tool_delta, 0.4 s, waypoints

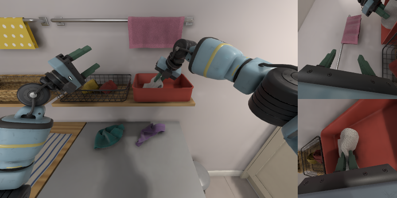R 45 218 568, -45 77 45, 87 50 1, 10. L -216 85 455, 61 -38 69, 1 88 48, 69. Base. Head 0 30. Camera 612, 0 50 87, 100 0 0

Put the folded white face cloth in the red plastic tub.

R498527504489500494496 L500500500500500500500 B500500500 E500500
